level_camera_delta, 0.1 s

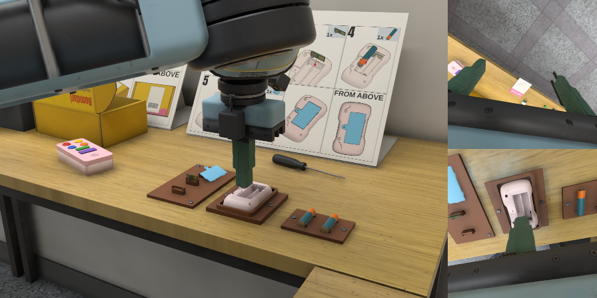R 27 292 674, 2 100 2, 87 0 -50, 0. L -508 72 698, 0 100 0, -100 0 10, 110. Camera 1145, 0 34 94, 100 1 0

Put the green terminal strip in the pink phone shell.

R482486518 L500500500
